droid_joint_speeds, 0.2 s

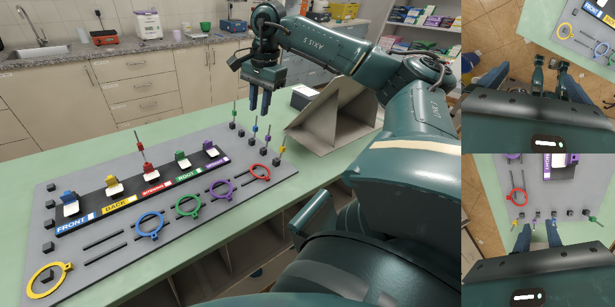R joints 105 79 -88 95 -87 105 -73, 413 -466 198, 2 -1 -100, 100 0 2, 30. L joints 125 52 -95 114 120 -102 64, 362 206 285, 0 0 -100, 0 -100 0, 110. Torso joints 367. Base. Head -43 40. Camera 91 -58 465, 56 -52 -64, -68 -73 0

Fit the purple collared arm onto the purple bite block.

[-0.22, 0.41, -0.07, 0.04, -0.15, -0.28, 0.29, 0.73, 0.00, 0.00, 0.00, 0.00, 0.00, 0.00, 0.00, 0.00, 0.000, 0.000, 0.000, 0.00, 0.00, 0.00]
